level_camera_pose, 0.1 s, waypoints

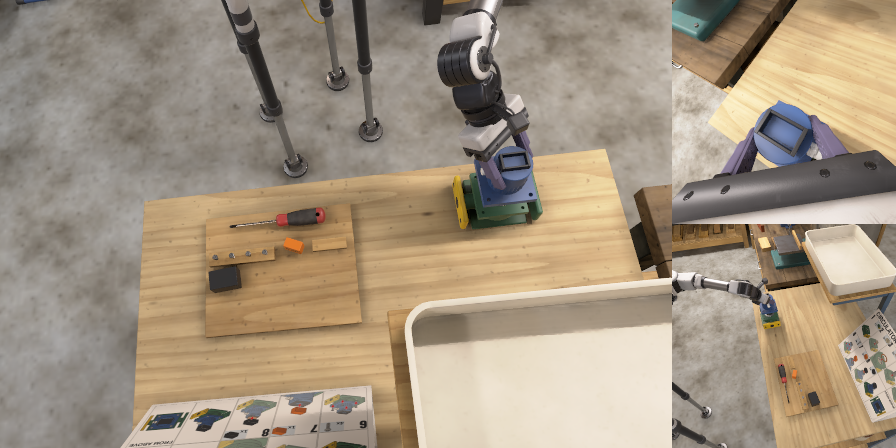R 233 833 391, 45 78 -43, -69 0 -72, 67. Base. Camera 995, -9 94 33, 100 9 0
R558708348545578457431500428067 B500500500

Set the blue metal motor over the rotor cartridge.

R558709348544578457431499428057
